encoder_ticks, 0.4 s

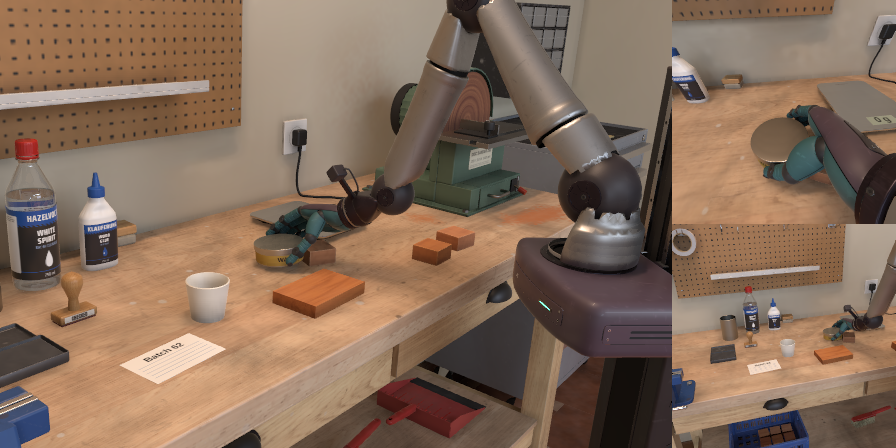R joints 47 43 8 119 -10 -39 47, 506 -294 30, 63 15 -76, 37 -92 12, 87, tips 20 7 126, 21 114 120, 3 104 125, -12 115 117, -28 112 97. Torso joints 702. Camera 565 968 490, -11 -95 -30, -99 10 5
2586,2532,2134,3406,1932,1605,2580,87,20,7,126,21,114,120,3,104,125,-12,115,117,-28,112,97,702

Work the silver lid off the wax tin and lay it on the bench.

2602,2534,2133,3418,1913,1591,2584,72,20,26,125,22,113,119,4,87,125,-12,115,117,-28,112,97,702
